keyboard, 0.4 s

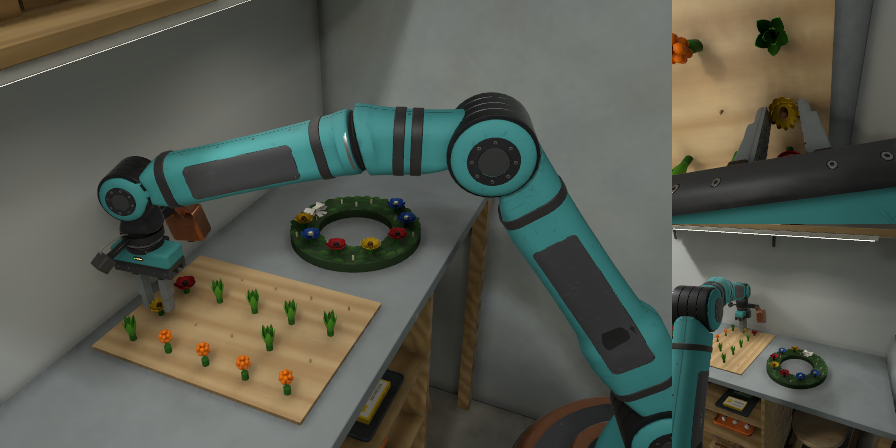R -336 656 870, 0 100 0, -94 0 34, 31. Camera 692, -2 51 86, 100 4 0

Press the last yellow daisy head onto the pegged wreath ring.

> d7 r47 w6 e1 x1
